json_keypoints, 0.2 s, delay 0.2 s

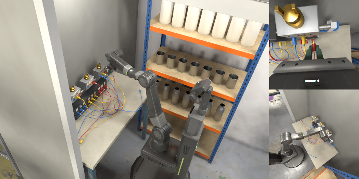R 662 -205 1022, 37 0 -93, -1 -100 0, 12. Base. Camera -249 1150 2256, 33 -68 -66, -88 -47 4
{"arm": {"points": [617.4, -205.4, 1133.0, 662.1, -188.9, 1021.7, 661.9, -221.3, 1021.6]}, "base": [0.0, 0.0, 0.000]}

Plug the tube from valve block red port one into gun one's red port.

{"arm": {"points": [623.9, -204.5, 1134.6, 668.6, -194.1, 1023.2, 668.5, -214.5, 1023.1]}, "base": [0.1, 0.0, 0.000]}
